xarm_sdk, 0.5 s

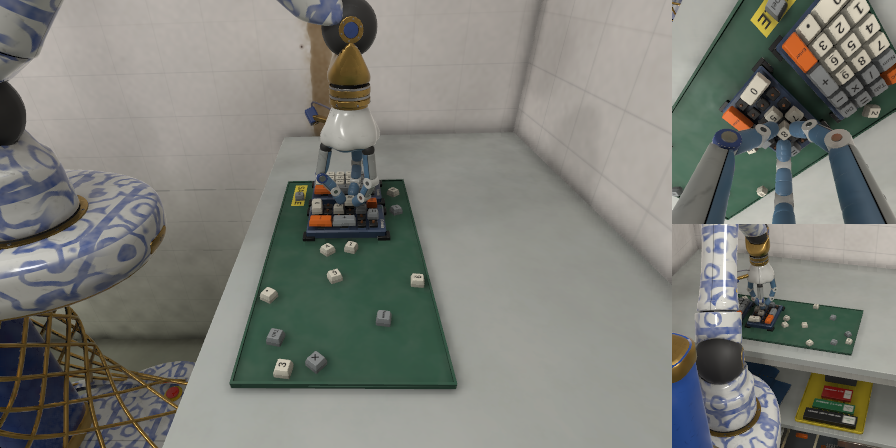R 553 79 60, -1 -1 -100, 97 25 -1, 15, tips 0 -16 147, 14 8 146, -13 7 147. Base. Camera 554 -497 372, -4 84 -54, 100 3 -3
arm.set_servo_cartesian([553.3, 78.5, 60.2, -179.6, 0.4, 104.6])
arm.set_gripper_position(87)
arm.move_thumb(0.0, -15.6, 146.6)
arm.move_index(13.9, 7.6, 146.5)
arm.move_middle(-12.6, 7.1, 146.7)
base.move(0.0, 0.0, 0.0)

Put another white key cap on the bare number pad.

arm.set_servo_cartesian([553.3, 78.0, 56.0, -179.7, 0.4, 104.6])
arm.set_gripper_position(2)
arm.move_thumb(0.0, -12.7, 145.3)
arm.move_index(9.3, 6.0, 144.4)
arm.move_middle(-7.7, 4.7, 144.4)
